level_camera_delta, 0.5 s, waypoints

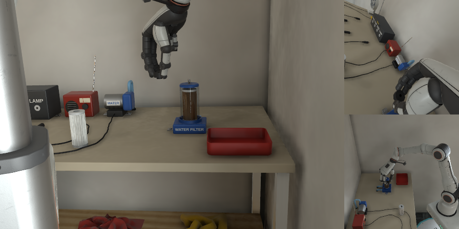R -44 142 1056, 1 100 0, -52 0 85, 25, tips 21 44 176, 33 90 177, 9 91 178, -15 61 79, -31 60 72. Camera 1131, -1 25 97, 100 4 0

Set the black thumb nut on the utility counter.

R441591490501515501485t501513497i499494498m500493498r500501500l501500500
